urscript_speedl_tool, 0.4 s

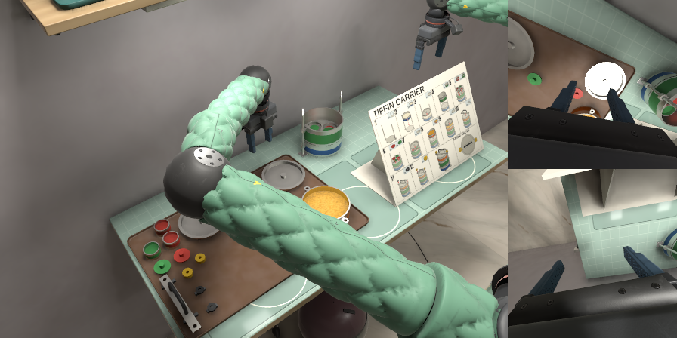R 527 706 1276, 0 100 0, -79 0 -62, 110. L -40 782 980, 1 100 1, 71 -1 70, 58. Base. Camera 946, -5 67 74, 100 8 0

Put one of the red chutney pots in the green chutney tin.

speedl(in_tool([0.001, -0.001, 0.000, 0.00, 0.00, 0.00]), a=5) # right
rq_move(0) # right
speedl(in_tool([0.053, -0.234, 0.039, 0.00, 0.00, -0.18]), a=5) # left
rq_move(121) # left
set_base([0.000, 0.000, 0.000])
